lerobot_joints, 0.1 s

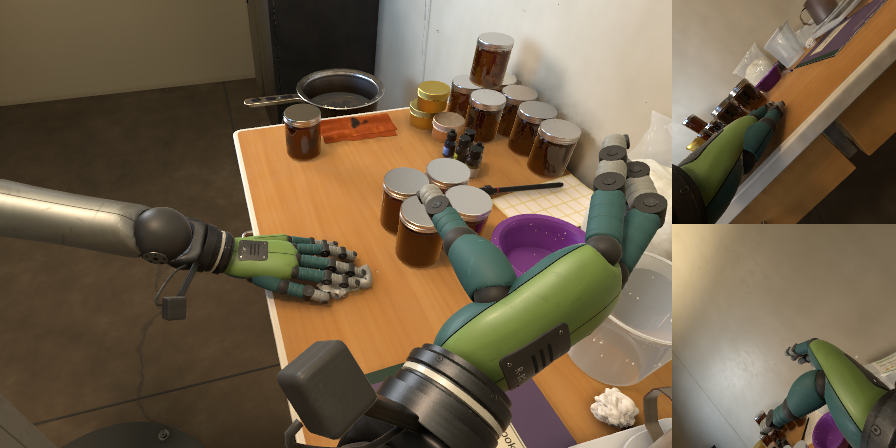R joints -7 42 -11 100 26 24 89, 538 -277 1001, 55 83 9, 75 -54 38, 96, tips 15 -12 123, 21 106 124, 4 106 125, -13 107 122, -28 104 102. L joints -4 -6 -24 74 -22 -14 10, 475 -31 633, 37 -9 -92, -83 41 -37, 29, tips 56 -104 74, 33 -143 97, 14 -152 102, -18 -144 97, -40 -121 88. Camera 315 -427 1181, 36 64 -68, 87 -48 1
{"right_j1.pos": -6.6, "right_j2.pos": 41.9, "right_j3.pos": -10.7, "right_j4.pos": 100.4, "right_j5.pos": 25.9, "right_j6.pos": 24.0, "right_j7.pos": 88.6, "right_grip.pos": 100, "right_thumb_x.pos": 14.9, "right_thumb_y.pos": -12.0, "right_thumb_z.pos": 123.1, "right_index_x.pos": 21.1, "right_index_y.pos": 105.6, "right_index_z.pos": 124.2, "right_middle_x.pos": 3.9, "right_middle_y.pos": 106.3, "right_middle_z.pos": 125.3, "right_ring_x.pos": -12.6, "right_ring_y.pos": 106.7, "right_ring_z.pos": 121.6, "right_little_x.pos": -28.2, "right_little_y.pos": 104.3, "right_little_z.pos": 102.2, "left_j1.pos": -3.9, "left_j2.pos": -6.1, "left_j3.pos": -23.8, "left_j4.pos": 73.6, "left_j5.pos": -21.7, "left_j6.pos": -14.1, "left_j7.pos": 10.3, "left_grip.pos": 30, "left_thumb_x.pos": 55.9, "left_thumb_y.pos": -103.7, "left_thumb_z.pos": 74.2, "left_index_x.pos": 32.8, "left_index_y.pos": -143.1, "left_index_z.pos": 97.1, "left_middle_x.pos": 14.3, "left_middle_y.pos": -152.1, "left_middle_z.pos": 102.3, "left_ring_x.pos": -18.0, "left_ring_y.pos": -144.5, "left_ring_z.pos": 97.3, "left_little_x.pos": -39.6, "left_little_y.pos": -120.7, "left_little_z.pos": 88.1}

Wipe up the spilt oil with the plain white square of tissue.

{"right_j1.pos": -6.5, "right_j2.pos": 41.9, "right_j3.pos": -10.8, "right_j4.pos": 100.4, "right_j5.pos": 25.9, "right_j6.pos": 24.0, "right_j7.pos": 88.7, "right_grip.pos": 100, "right_thumb_x.pos": 14.9, "right_thumb_y.pos": -12.0, "right_thumb_z.pos": 123.1, "right_index_x.pos": 21.1, "right_index_y.pos": 105.6, "right_index_z.pos": 124.3, "right_middle_x.pos": 3.9, "right_middle_y.pos": 106.3, "right_middle_z.pos": 125.3, "right_ring_x.pos": -12.6, "right_ring_y.pos": 106.7, "right_ring_z.pos": 121.6, "right_little_x.pos": -28.2, "right_little_y.pos": 104.3, "right_little_z.pos": 102.2, "left_j1.pos": -2.3, "left_j2.pos": -1.5, "left_j3.pos": -25.8, "left_j4.pos": 74.9, "left_j5.pos": -16.4, "left_j6.pos": -18.4, "left_j7.pos": 10.3, "left_grip.pos": 15, "left_thumb_x.pos": 55.7, "left_thumb_y.pos": -103.4, "left_thumb_z.pos": 74.7, "left_index_x.pos": 27.8, "left_index_y.pos": -137.1, "left_index_z.pos": 103.1, "left_middle_x.pos": 7.3, "left_middle_y.pos": -143.1, "left_middle_z.pos": 112.3, "left_ring_x.pos": -18.0, "left_ring_y.pos": -144.4, "left_ring_z.pos": 97.3, "left_little_x.pos": -39.5, "left_little_y.pos": -122.9, "left_little_z.pos": 84.9}
